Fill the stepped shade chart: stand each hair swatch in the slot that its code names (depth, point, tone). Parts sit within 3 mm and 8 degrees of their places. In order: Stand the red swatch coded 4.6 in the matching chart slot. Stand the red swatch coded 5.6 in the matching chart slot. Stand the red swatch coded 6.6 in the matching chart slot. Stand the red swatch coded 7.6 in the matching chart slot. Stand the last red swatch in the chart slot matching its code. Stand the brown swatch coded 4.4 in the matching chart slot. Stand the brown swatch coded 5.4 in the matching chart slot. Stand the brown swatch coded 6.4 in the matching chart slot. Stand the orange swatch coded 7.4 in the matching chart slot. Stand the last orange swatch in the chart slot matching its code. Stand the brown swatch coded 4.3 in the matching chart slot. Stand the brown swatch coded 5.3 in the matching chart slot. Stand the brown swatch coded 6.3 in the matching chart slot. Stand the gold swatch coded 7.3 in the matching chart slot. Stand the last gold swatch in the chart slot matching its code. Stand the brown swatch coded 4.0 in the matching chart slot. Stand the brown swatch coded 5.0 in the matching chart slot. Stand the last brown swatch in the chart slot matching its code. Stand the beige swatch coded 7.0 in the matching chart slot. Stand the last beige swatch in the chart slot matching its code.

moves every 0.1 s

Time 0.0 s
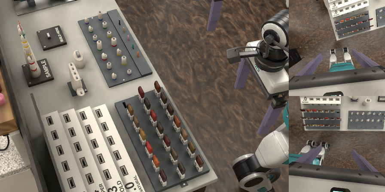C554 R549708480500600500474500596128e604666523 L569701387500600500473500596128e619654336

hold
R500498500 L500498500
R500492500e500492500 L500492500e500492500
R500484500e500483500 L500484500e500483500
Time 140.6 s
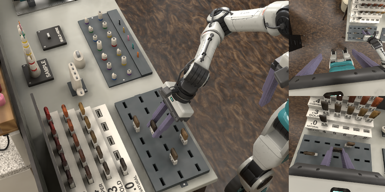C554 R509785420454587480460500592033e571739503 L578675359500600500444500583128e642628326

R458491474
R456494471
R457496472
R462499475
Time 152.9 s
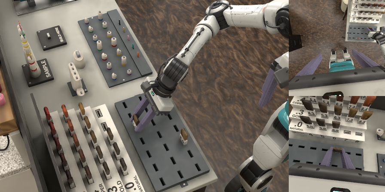C554 R497790430454587480460500592033e569733507 L578675359500600500444500583128e642628325

R474477499
R462481504
R456486508
R459496503
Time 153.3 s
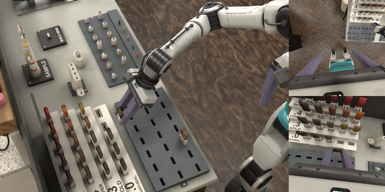C554 R482782432455587480460500592033e561731501 L578675359500600500444500583128e642628325

R466506496
R476509494
R485507495
R494504497
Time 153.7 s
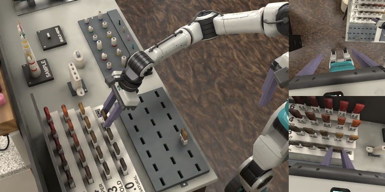C554 R470784430455587480460500592033e557734493 L578675359500600500444500583128e642628326

R499501499
R500500500
hold
R500501500
R500505500
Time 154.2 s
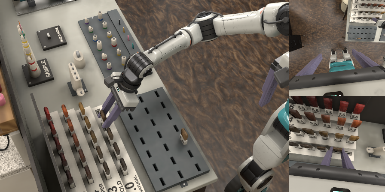C554 R470785430454587480460500592033e557734493 L578675359500600500444500583128e642628325

R500509500
R500511500
R500510500
R500508500
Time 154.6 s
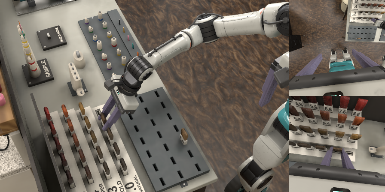C554 R470789430454587480460500592033e557735492 L578675359500600500444500583128e642628325

R500505500
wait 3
R500501500500500500510
hold
hold
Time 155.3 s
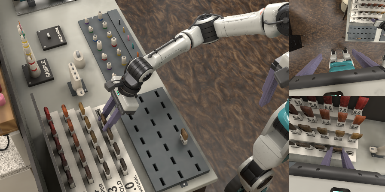C554 R470790430454587480460500592033e558736492 L578675359500600500444500583128e642628325

hold
hold
hold
R501499500
R507494503
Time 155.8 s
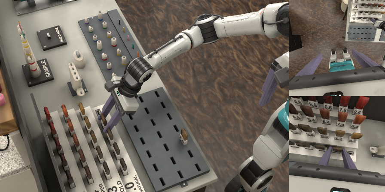C554 R470790430454587480460500592043e558736492 L578675359500600500444500583128e642628325

R514488506
R521482508501500499500
R527479508
R534478506500500498500
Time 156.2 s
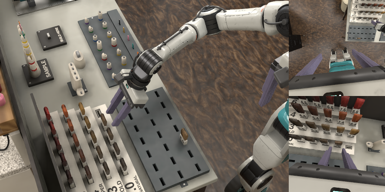C554 R479783433455587481460500592043e561732500 L578675359500600500444500583128e642628325

R540479503501500498500
R543482499501500498500
R544487495501500498500
R544492490500500498500
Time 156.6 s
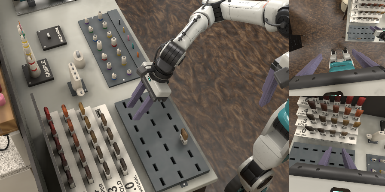C554 R498775433456588482460499592043e565726509 L578675359500600500444500583128e642628325

R544496486500500498500
R544499483501500498500
R543501482501500498500
R543502482501500498500
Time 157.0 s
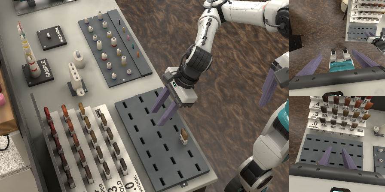C554 R517774426458589483461500592043e567730508 L578675359500600500444500583128e642628325

R542504483501500497500
R537505486501500496500
R530506489501500496500
R522506493501499496500
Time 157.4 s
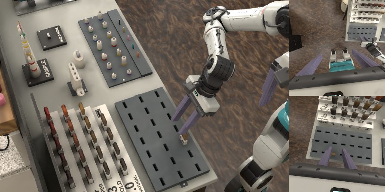C554 R534776419462591484461500592043e567737501 L578675359500600500444500583128e642628326

R514505496502499496500
R507503498501500497500
hold
hold
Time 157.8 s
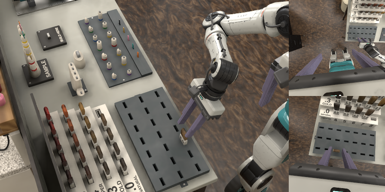C554 R537777418466593485460500592043e567739499 L578675359500600500444500583128e642628325

R500512500499500503500
R500525500498500505500
R500530500
R500529500499500501500
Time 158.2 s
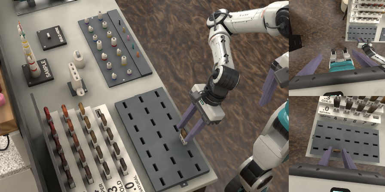C554 R537786418462591484461500592043e572740502 L578675359500600500444500583128e642628325

R500523500
R500515500500500501460
R500508500500500501460
R500503500500500500460
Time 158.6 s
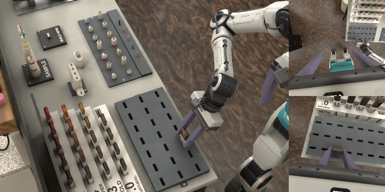C554 R537793418461590483461500592043e575741503 L578675359500600500444500583128e642628325

R500501500
hold
hold
R500500500500500500490
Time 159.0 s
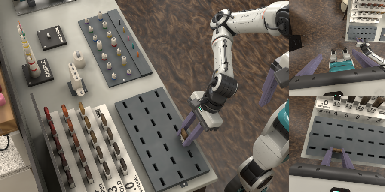C554 R537794418461591483461500592033e575741503 L578675359500600500444500583128e642628325

R500500500500500500490
R500500500500500500490
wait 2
R500491500
R498483500
R488481500
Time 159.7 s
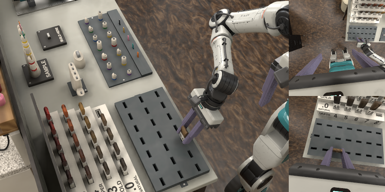C554 R536789418461591483460500592033e573741503 L578675359500600500444500583128e642628325

R476482501
R466487508
R460492516
R457494520
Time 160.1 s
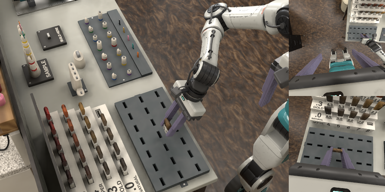C554 R521784423461591484461500592033e568735504 L578675359500600500444500583128e642628325

R457494522
R458495522
R458495522
R458495523
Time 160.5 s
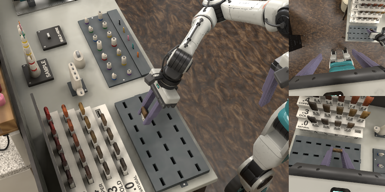C554 R502782433461591483460500592033e566727509 L578675359500600500444500583128e642628325

R458496523
R457497522
R457497520
R456500516
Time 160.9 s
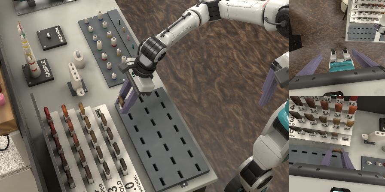C554 R482780442461591483460500592033e562724507 L578675359500600500444500583128e642628325

R456504512
R461507506
R468509500
R478509497
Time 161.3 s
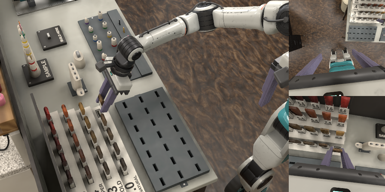C554 R466784444462591483460500592033e556728498 L578675359500600500444500583128e642628325

R487507497
R494504498
hold
hold
hold
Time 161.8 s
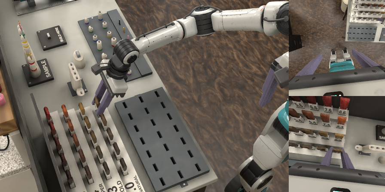C554 R464785443461591483461500592033e554729494 L578675359500600500444500583128e642628325

R500505500
R500509500
R500511500
R500510500
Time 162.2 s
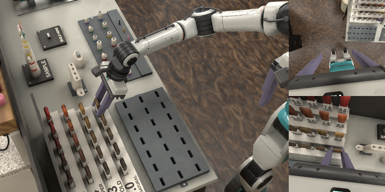C554 R464788444461591484461500592033e554730494 L578675359500600500444500583128e642628325

R500508500
R500505500
hold
hold
R501501500500500499510
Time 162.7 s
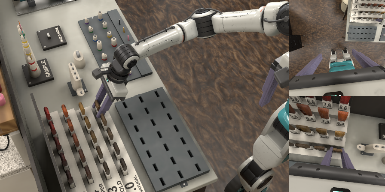C554 R464790444461590483461500592033e555731493 L578675359500600500444500583128e642628325

hold
hold
hold
R501496501
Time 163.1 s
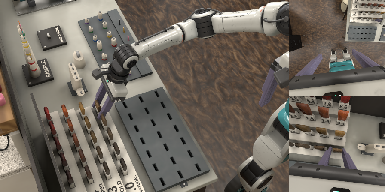C554 R464791444462591483461500592043e555731493 L578675359500600500444500583128e642628325

R505489502
R511482503
R515477503
R518471502
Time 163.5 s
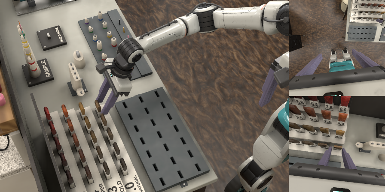C554 R468783445461591484461500592043e556728498 L578675359500600500444500583128e642628325

R521466499
R523464496
R523463494
R523464491e500483510
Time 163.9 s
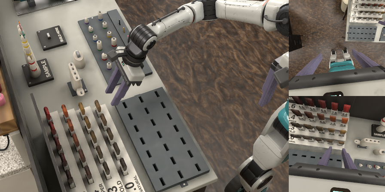C554 R478768443461591484461500592043e558721505 L578675359500600500444500583128e642628325

R523465489
R520469489
R515476490
R510484493
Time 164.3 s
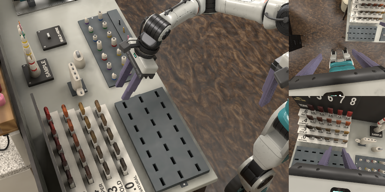C554 R487754439461591484461500592043e556716506 L578675359500600500444500583128e642628325

R506491496500499500500
R503495498
hold
hold
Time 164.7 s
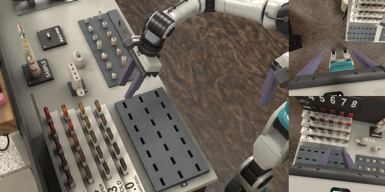C554 R489751437461591483460500592043e556716506 L578675359500600500444500583128e642628325

hold
hold
hold
hold
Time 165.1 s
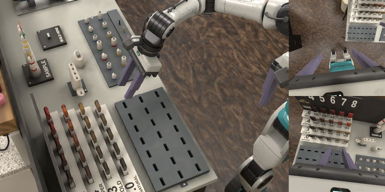C554 R489751437461591483460500592043e556716506 L578675359500600500444500583128e642628325

hold
hold
hold
hold
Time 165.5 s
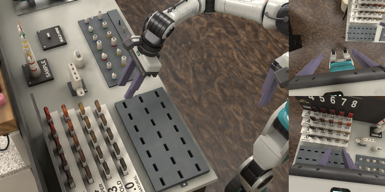C554 R489751437461591483460500592043e556716506 L578675359500600500444500583128e642628325

done
